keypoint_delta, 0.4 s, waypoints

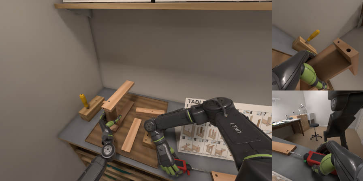R 202 603 194, 66 73 -19, -16 -11 -98, 36, tips 13 20 124, 22 71 125, 4 71 125, -13 70 122, -28 69 109. L -147 534 450, 41 -2 91, 91 0 -41, 87, tips 14 5 124, 21 -103 125, 4 -89 127, -13 -93 123, -29 -96 107. Base. Head -13 38. Camera 634, 0 61 79, 100 0 0

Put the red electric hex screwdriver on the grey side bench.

R500506500496498485501502515t499542483i499480494m500489496r502492497l500497500 L500500500486501507513501493t499447497i500521504m500514497r501508500l500505502 B500500500
